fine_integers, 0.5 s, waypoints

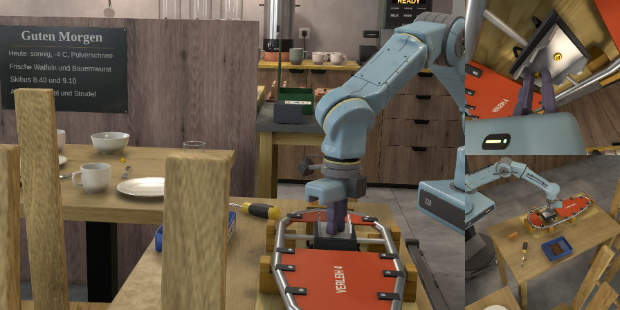R 608 363 75, 1 0 -100, -84 -55 -1, 14. Base. Camera 1077 1417 445, -25 -95 -21, -97 25 2
60833,36287,7474,-27601,14945,-128,1398,0,0,0

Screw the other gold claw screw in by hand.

61339,36118,7415,-31443,10,-197,1398,-6,-12,-1
